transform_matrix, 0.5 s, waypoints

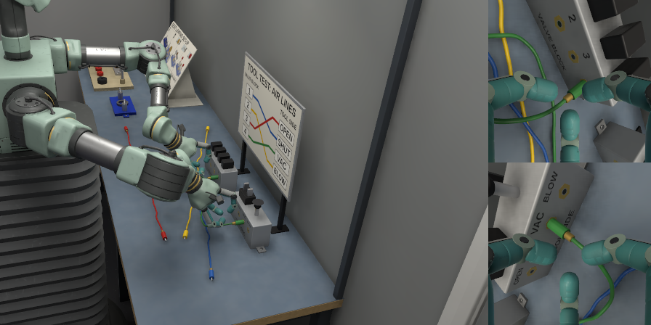R 532 -265 80, 64 -7 -76, -76 10 -65, 25, tips 0 -21 133, 17 10 132, -18 10 133. L 541 3 86, 67 11 -73, 72 13 68, 25, tips 0 21 133, 18 -10 133, -18 -10 133. Base. Camera 102 -1358 974, 34 79 -52, 93 -34 9
right matrix: -0.121 -0.757 0.642 0.532 -0.993 0.099 -0.070 -0.265 -0.011 -0.646 -0.764 0.080; gripper: 0.025; thumb: 0.000 -0.021 0.133; index: 0.017 0.010 0.132; middle: -0.018 0.010 0.133
left matrix: -0.168 0.719 0.675 0.541 0.986 0.127 0.110 0.003 -0.007 0.684 -0.730 0.086; gripper: 0.025; thumb: 0.000 0.021 0.133; index: 0.018 -0.010 0.133; middle: -0.018 -0.010 0.133
base: 0.000 0.000 0.000

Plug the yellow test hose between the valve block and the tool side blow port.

right matrix: -0.662 -0.572 0.485 0.491 -0.750 0.507 -0.426 -0.242 -0.002 -0.645 -0.764 0.094; gripper: 0.026; thumb: 0.000 -0.021 0.132; index: 0.018 0.010 0.132; middle: -0.019 0.011 0.133
left matrix: -0.486 0.647 0.588 0.563 0.874 0.365 0.321 0.117 -0.007 0.670 -0.743 0.109; gripper: 0.026
